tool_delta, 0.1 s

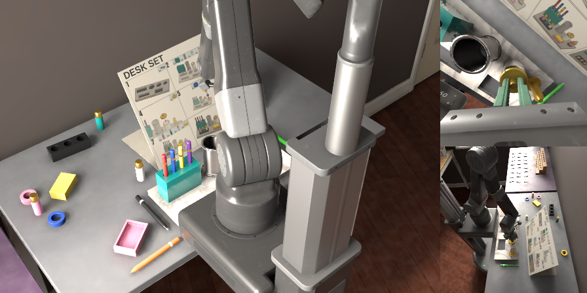R 29 1009 1184, -1 100 0, 11 0 99, 14. Base. Camera 1926, -1 67 74, 100 2 0

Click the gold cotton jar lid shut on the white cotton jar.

R501500500500500500486 B500500500
